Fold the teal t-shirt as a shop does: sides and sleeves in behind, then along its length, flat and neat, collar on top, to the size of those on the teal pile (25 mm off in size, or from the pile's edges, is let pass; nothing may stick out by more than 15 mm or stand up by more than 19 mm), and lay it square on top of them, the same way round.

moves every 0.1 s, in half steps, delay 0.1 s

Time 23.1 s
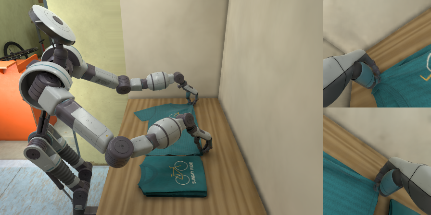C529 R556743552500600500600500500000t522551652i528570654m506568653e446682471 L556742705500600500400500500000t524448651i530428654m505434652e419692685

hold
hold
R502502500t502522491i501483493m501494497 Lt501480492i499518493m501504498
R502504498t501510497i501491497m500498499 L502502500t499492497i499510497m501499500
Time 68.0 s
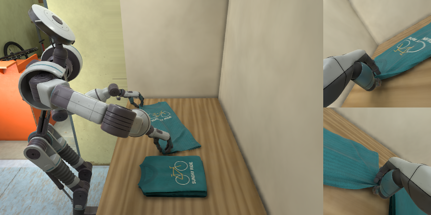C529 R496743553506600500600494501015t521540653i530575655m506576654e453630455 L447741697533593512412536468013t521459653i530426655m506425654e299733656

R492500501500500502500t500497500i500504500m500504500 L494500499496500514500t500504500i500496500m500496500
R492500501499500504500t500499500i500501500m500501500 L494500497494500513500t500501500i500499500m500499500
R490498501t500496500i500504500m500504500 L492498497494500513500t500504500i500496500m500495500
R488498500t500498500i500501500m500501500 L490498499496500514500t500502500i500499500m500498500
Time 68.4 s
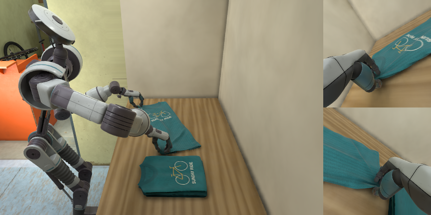C529 R494743553504600500600496501020t521538653i530578655m506578655e453629455 L445741696524597509409526467019t521462653i530422655m506422654e302732661

R488498500500500502500t500495500i500505500m500505500 L488498496496500514500t500505500i500495500m500495500
R488496500501500504500t500493500i500507500m500507500 L487498494494500511500t500507500i500493500m500494500
R486494498501500506500t500490500i500510500m500510500 L483496494496500512500t500510500i500490500m500491500
R484490498t500489500i500511500m500511500 L477492493497500510500t500511500i500489500m500489500
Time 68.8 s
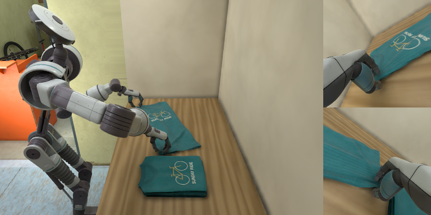C529 R491743553501600500600499501035t521530653i530586655m506586655e452629454 L441741695515599506407516466033t521469653i530415655m506415654e303732664

R484480500500500502500t500490500i500510500m500510500 L477484493497500510500t500511500i500490500m500489500
R486472500e499478496 L481476493497500510500
R492458501 L490460497497500510500
R498448502 L500450500497500510500
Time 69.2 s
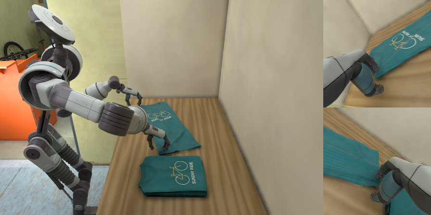C529 R488736553501600500600499501054t521521653i530595655m506595655e451625452 L437736693509600504407509465054t521479653i530405655m506404654e304731669

R508438501 L516440504497502510500
R510440499 L521444507497500510500e568496548
R508462499 L517462506497500506500e548498529
hold
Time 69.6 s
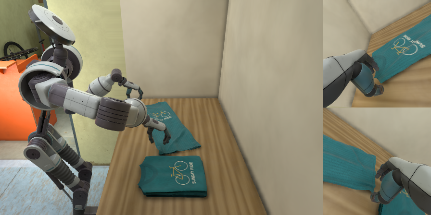C529 R489725553501600500600499501054t521521653i530596655m506596655e449618450 L440724694503600501406504466055t521480653i530405655m506404654e316730678

R500500500
hold
hold
hold
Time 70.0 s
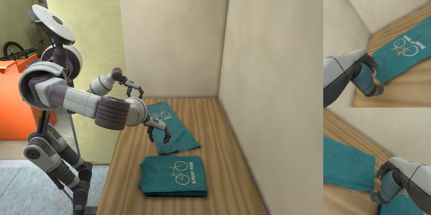C529 R489725553501600500600499501054t521521653i530596655m506596655e449618450 L440724694503600501406503466055t521480653i530405655m506404654e316730678

hold
L505500497500502500500
L509500491500504500500
L518502486498506500500
L525502479496510499500
L532502472496514497500
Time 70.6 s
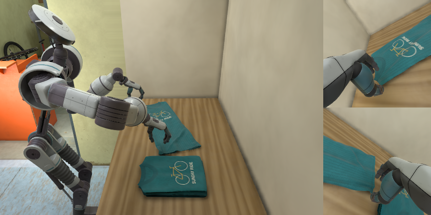C529 R489725553501600500600499501054t521521653i530596655m506596655e449618450 L443725692503600500405503469055t521480653i530405655m506404654e319730679

L537502467496516497500
L544500460496520497500
L549500454496522497500
L552500449496524497500
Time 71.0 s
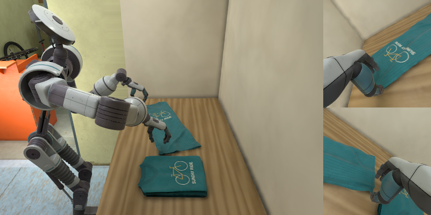C529 R489725553501600500600499501054t521521653i530596655m506596655e449618450 L452725684504600497402504483055t521480653i530405655m506404654e327730681

L555500443494526497500
L557498437495528495500
L558496433495530495500e554492516
L558496430495532495500e558488520
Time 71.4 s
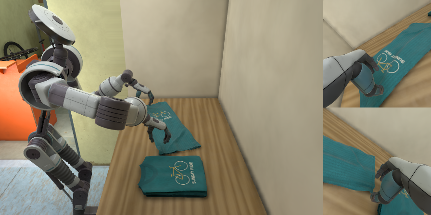C529 R489725553501600500600499501054t521521653i530596655m506596655e449618450 L464725671505600494400506503055t521480653i530405655m506404654e339729684

L559494428495534495500e562486519
L557494423497534495500e566486517
L555492423497536495500e568482518
L551494422497536495500e568478520
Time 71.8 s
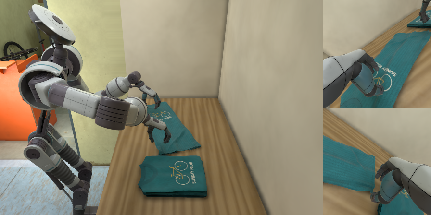C529 R489725553501600500600499501054t521521653i530596655m506596655e450618450 L476723654505599491404508528055t521480653i530405655m506404654e354726688

L549492424497536495500e568474520
L547494426496536497500e568470520
L542494429496534497500e568466520
L540496433498534498500e566464521
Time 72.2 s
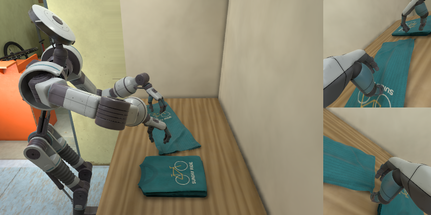C529 R489724553501600500600499501054t521521653i530596655m506596655e449618450 L487722638504599488416510553055t521480653i530405655m506404654e369719693

L535498438498532498500e566462521
L534498444498530498500e564458521
L531500452500530498500e560454521
L530500460500528498500e557450522
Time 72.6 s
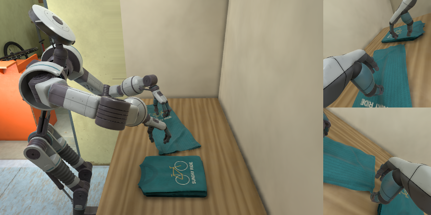C529 R489725553501600500600499501054t521521653i530596655m506596655e449618450 L495722625502599488431510571055t521480653i530405655m506404654e384709697

L527502467500526500500e555448522
L526504475502524500500e551448521
L526504486502520500500e548444521
L527504492502518500500e544444520
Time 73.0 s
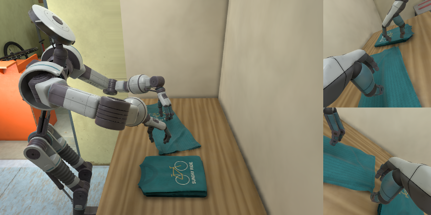C529 R489725553501600500600499501054t521521653i530596655m506596655e449618450 L500722618500600490446508584055t521480653i530405655m506404654e396698702

L526504500502516500500e542444520
L525504508502514500500e538444519
L526504514502512500500e532446519
L526502518504510501500e530446516
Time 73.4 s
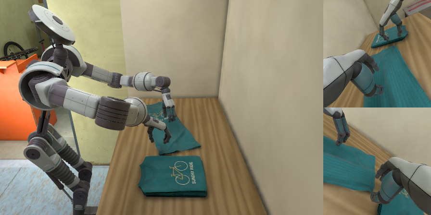C529 R489725553501600500600499501054t521521653i530596655m506596655e449618450 L506723618499600492456506590055t521480653i530405655m506404654e404685706

L525502524504508501500e526448516
L524500528504506501500e522450515
L522500527502504498500e518452515
L522498529502504498500e516454514
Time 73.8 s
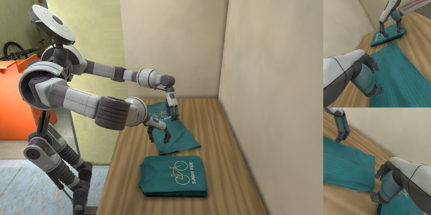C529 R489725553501600500600499501054t521521653i530596655m506596655e449618450 L512724624498600496461503592055t521480653i530405655m506404654e410674709

L523496534504502499500e514456512
L522498533e513462510
L520496531502500500500e511464510
L516496529502500500500e509468509
